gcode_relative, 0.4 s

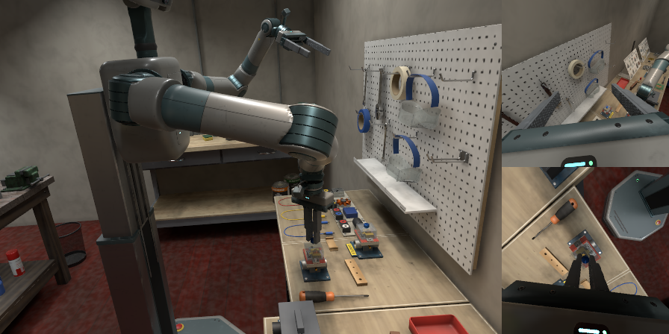R 517 -103 128, 0 0 -100, -70 71 0, 17. L 624 314 693, 63 -63 -46, -71 -71 0, 128. Base. Camera 364 -1041 700, -3 95 -32, 100 0 -9

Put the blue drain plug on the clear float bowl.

T1 G91 G1 X0.5 Y0.3 Z-11.7 A0.0 B0.0 C0.0 S0.3
